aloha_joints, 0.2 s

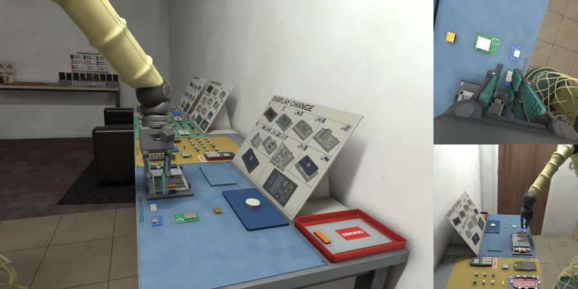R joints 153 5 28 116 -39 -53 136, 620 -84 60, 3 -25 -97, -100 -8 -1, 19. Torso joints 436. Base. Camera 613 -692 354, 23 93 -29, 97 -23 5
[2.670, 0.082, 0.481, 2.030, -0.673, -0.924, 2.382, 0.17, 0.436, 0.000, 0.000, 0.000]

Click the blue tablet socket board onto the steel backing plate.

[2.694, 0.133, 0.421, 2.073, -0.714, -0.909, 2.350, 0.17, 0.436, 0.000, 0.000, 0.000]
